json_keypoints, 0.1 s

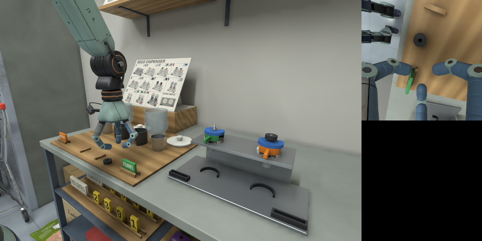R 350 36 76, 0 -1 -100, 97 -23 1, 37, tips 0 -26 132, 23 13 132, -23 13 133. Base. Camera 15 -434 311, 80 54 -26, 56 -83 0
{"arm": {"points": [349.2, 37.4, 195.7, 322.0, 42.8, 75.5, 377.3, 29.5, 75.9], "thumb": [0.0, -26.5, 132.3], "index": [23.2, 13.2, 132.4], "middle": [-22.7, 13.0, 132.6]}, "base": [0.0, 0.0, 0.000]}

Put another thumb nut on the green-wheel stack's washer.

{"arm": {"points": [338.8, 71.4, 176.7, 309.8, 72.5, 56.8, 367.0, 69.1, 56.6], "thumb": [0.0, -26.7, 131.9], "index": [23.6, 13.5, 132.3], "middle": [-22.6, 12.9, 132.6]}, "base": [-0.2, 0.1, 0.000]}
